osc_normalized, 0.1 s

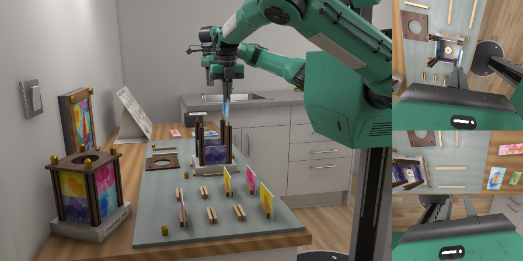R 468 -403 1111, 0 1 -100, 18 -98 -1, 31. L 459 -122 1079, 0 -8 -100, -100 -1 0, 2. Base. Camera 688 881 1225, -11 -96 -25, -99 12 -3

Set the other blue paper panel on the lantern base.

[0.000, 0.000, 0.000, 0.000, 0.000, 0.000, 0.43, 0.000, -0.001, -0.022, 0.001, 0.001, -0.007, 1.00, 0.000, 0.000, 0.000]
